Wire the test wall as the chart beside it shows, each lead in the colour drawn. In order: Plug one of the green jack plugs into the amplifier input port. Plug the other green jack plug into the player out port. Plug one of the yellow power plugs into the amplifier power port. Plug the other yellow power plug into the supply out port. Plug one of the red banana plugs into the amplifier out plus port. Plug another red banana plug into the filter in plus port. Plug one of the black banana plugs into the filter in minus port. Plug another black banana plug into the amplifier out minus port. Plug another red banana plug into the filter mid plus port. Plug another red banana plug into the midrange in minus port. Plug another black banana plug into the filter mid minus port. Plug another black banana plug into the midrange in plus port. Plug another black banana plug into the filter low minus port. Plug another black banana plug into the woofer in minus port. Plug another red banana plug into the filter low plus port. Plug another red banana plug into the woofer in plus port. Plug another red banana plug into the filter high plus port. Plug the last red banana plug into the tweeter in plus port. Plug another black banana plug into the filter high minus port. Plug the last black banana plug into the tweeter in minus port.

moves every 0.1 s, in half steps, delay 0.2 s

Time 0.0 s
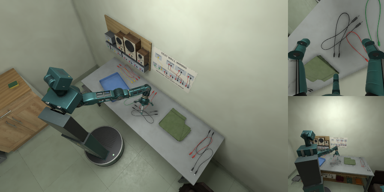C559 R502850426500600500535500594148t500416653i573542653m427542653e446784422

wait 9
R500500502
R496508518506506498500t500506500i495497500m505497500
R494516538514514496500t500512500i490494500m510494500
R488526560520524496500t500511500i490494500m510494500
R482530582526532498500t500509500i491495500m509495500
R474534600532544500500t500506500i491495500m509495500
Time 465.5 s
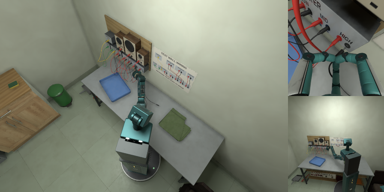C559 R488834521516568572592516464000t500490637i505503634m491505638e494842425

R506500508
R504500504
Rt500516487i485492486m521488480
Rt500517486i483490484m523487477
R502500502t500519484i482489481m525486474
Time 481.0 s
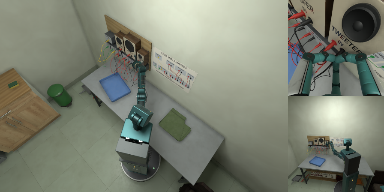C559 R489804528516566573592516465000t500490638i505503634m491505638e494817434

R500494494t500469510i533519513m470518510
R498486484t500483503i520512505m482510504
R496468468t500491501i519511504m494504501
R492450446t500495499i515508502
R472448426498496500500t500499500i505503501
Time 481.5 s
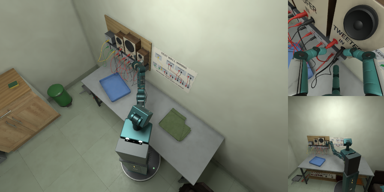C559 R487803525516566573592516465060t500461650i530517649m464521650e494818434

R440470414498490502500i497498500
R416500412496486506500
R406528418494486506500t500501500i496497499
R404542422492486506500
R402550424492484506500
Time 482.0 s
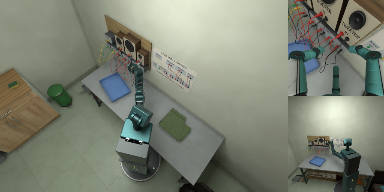C559 R477795506510567574594518471071t500457650i539523651m463521650e488820434

R404552426492482506500
R412550430492482506500
R424542438492486506500
R442532454494488504500
R462522470496492504500
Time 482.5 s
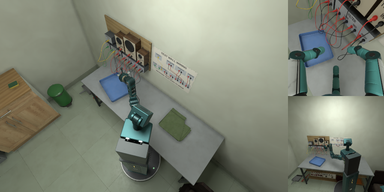C559 R452807487496571570596521484069t500457650i537521650m463521650e474834427

R482510486
hold
hold
hold
hold
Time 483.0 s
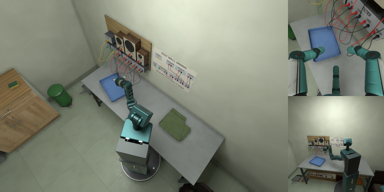C559 R442812479491573568597523488069t500457650i537521650m463521650e469838423

hold
hold
hold
hold
hold
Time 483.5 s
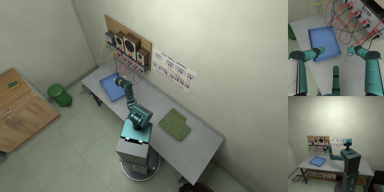C559 R442812479490573568597523488069t500457650i537521650m463521650e470838424

hold
hold
hold
hold
hold
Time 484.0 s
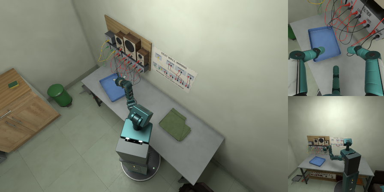C559 R442812479490573568597523488069t500457650i537521650m463521650e470838424

done
